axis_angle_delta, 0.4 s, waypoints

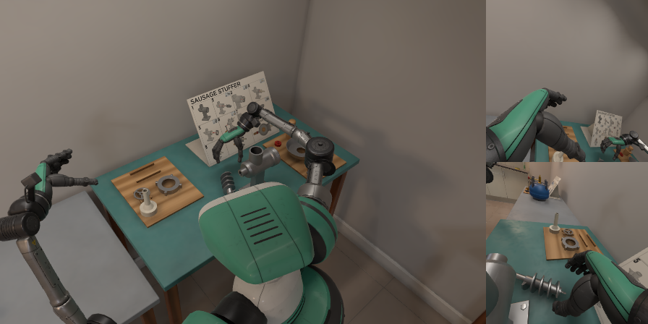R 517 -460 110, -22 32 -92, 75 66 5, 70, tips 15 4 124, 21 89 126, 4 89 125, -12 90 122, -27 89 109. L 599 85 430, -9 -93 -34, -97 16 -18, 96, tips 15 12 123, 21 -106 124, 4 -106 125, -13 -107 122, -28 -104 102. Base. Camera -92 430 1070, 39 -64 -67, -83 -55 4

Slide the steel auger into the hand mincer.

right position: 0.2 2.1 -2.2; rotation: -0.43 0.81 0.40 7.4; gripper: 7.0; thumb: 0.0 0.0 0.0; index: 0.1 0.1 0.0; middle: 0.0 -0.1 0.0; ring: 0.0 0.0 0.0; little: -0.1 0.3 -0.1
left position: 0.0 0.0 0.0
base: 0.0 0.0 0.0
